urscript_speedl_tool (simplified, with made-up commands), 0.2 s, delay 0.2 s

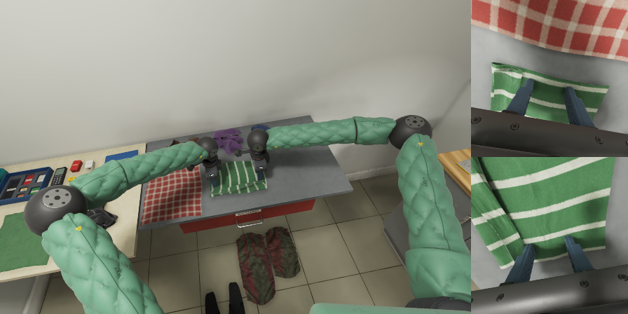R 40 872 656, 1 100 0, -13 0 99, 49. L -160 872 630, 0 100 0, -13 0 99, 49. Base. Camera 1645, -6 75 65, 100 7 0

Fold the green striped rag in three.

right: speedl(in_tool([0.000, 0.000, 0.000, 0.00, 0.00, 0.00]), a=5)
right: rq_move(153)
left: speedl(in_tool([-0.003, 0.002, -0.004, 0.00, 0.00, 0.00]), a=5)
left: rq_move(152)
set_base([0.000, 0.000, 0.00])
